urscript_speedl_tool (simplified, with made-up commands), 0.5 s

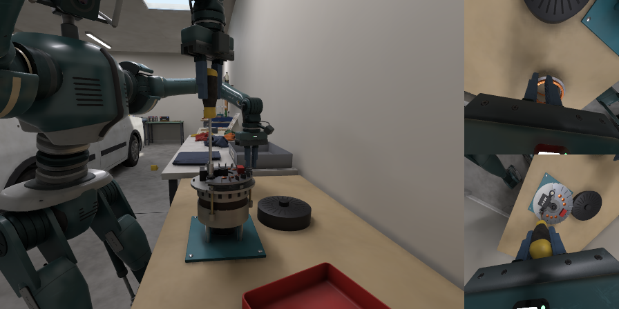R -49 -35 510, 0 100 0, 65 0 76, 29. L 70 195 813, 0 100 0, -90 0 -43, 15. Base. Camera 327, 0 19 98, 100 0 0

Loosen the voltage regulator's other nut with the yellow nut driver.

right: speedl(in_tool([0.000, 0.001, 0.000, 0.01, 0.02, 2.09]), a=5)
right: rq_move(255)
left: speedl(in_tool([0.000, 0.000, 0.000, 0.00, 0.00, 0.00]), a=5)
left: rq_move(221)
set_base([0.000, 0.000, 0.000])
